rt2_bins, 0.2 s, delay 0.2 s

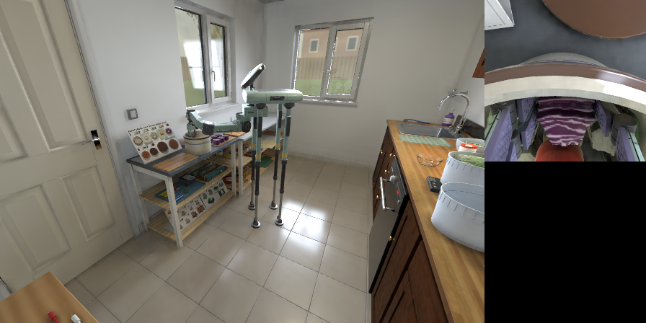R 706 -119 880, 7 -6 -100, -66 -75 0, 55. Base. Camera 383 1782 1467, -7 -91 -41, -100 8 -1

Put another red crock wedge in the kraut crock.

0 128 128 133 128 128 128 113 128 128 128
